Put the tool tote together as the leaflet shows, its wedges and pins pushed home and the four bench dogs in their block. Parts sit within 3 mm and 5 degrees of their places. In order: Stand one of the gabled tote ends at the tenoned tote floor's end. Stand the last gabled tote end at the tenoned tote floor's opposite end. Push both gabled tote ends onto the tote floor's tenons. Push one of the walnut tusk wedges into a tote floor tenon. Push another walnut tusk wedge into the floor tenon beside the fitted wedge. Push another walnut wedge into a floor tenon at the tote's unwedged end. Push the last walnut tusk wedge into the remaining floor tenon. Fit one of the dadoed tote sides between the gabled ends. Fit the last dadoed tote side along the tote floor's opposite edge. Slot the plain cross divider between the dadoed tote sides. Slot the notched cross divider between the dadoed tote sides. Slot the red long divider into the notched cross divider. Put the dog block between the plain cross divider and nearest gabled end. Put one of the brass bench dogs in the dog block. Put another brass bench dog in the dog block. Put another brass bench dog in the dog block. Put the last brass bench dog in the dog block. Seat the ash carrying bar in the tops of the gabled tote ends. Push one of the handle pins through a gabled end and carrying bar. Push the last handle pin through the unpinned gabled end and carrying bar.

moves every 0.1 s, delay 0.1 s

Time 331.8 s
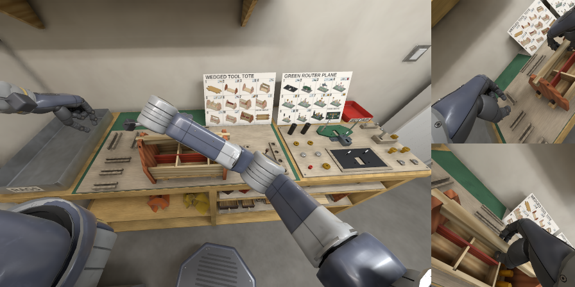C549 R469602346513599506493495600023t516528625i524565626m507566625r489543556l478542551e532590300 L400579336503600508472509404005t515468624i516438626m506457574r490459566l479461560e377578248 E509549

Rt500496500i500504500m500504500
Rt500492500i500508500m500507500r500498504l501498504
Rm500506500r500499503l500499503
R501499498r500498507l501498506
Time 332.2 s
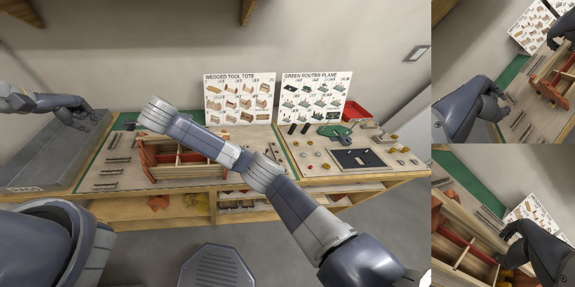C549 R469603346513599506493495600033t516523625i524571626m507571625r489543556l478541551e532590300 L400579336503600508472509404005t515468624i516438626m506457574r490459566l479461560e377578248 E509549

Rr500499504l500499503
R501498499r500500504l500500503
R501489499r500500502l500500502
R502479499500499500500r500500502
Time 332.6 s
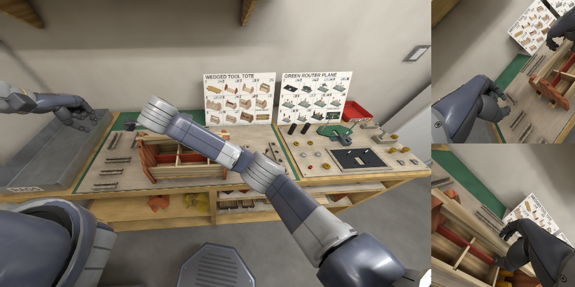C549 R469603346513599506493495600042t516518625i524575625m507575625r490541563l478540557e532590300 L400579336503600508472509404005t515468624i516438626m506457574r490459566l479461560e377578248 E509549

R509475499500499501500t499500500r500500502
R518476499500498503500r500500502l501500501
R531482500500496505500l501500501
R543489502499494507500r500499501
